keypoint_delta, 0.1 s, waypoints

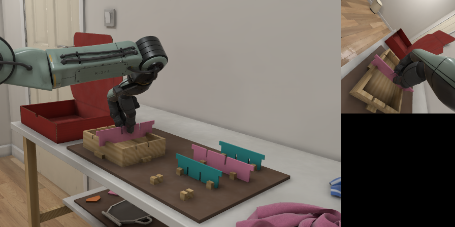R -112 286 988, 14 96 25, -68 -10 73, 2, tips 19 46 149, 31 67 150, 9 67 150, -13 52 67. Camera 375, 1 24 97, 100 -3 0

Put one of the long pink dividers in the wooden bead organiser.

R500494500505500495495499505t500495500i500504500m500504500r500499502
